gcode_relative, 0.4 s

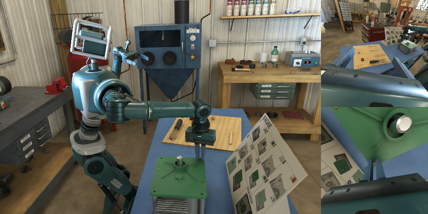R 256 -629 134, 1 0 -100, -62 78 -1, 10. L 366 146 390, 41 -88 -24, -91 -39 -12, 110. Base. Camera -262 -1282 682, 44 82 -37, 88 -48 -4

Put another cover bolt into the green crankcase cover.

T1 G91 G1 X0.9 Y1.7 Z4.9 A0.0 B0.0 C0.0 S24.0
